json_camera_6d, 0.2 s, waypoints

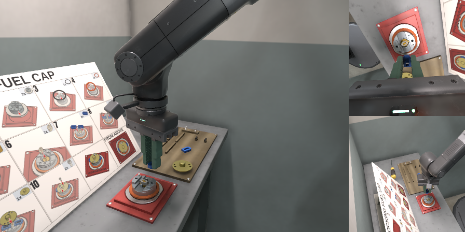R -51 101 502, -2 93 36, -78 -24 57, 17. Base. Camera 344, 2 -93 -35
{"arm": {"position": [-0.051, 0.101, 0.502], "rotation": [-0.622, 0.267, -0.736, -0.783, -0.241, 0.574], "gripper": 0.017}, "base": [0.000, 0.000, 0.000]}

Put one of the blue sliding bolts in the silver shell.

{"arm": {"position": [-0.071, 0.119, 0.468], "rotation": [-0.453, 0.302, -0.839, -0.891, -0.181, 0.416], "gripper": 0.014}, "base": [0.000, 0.000, 0.000]}
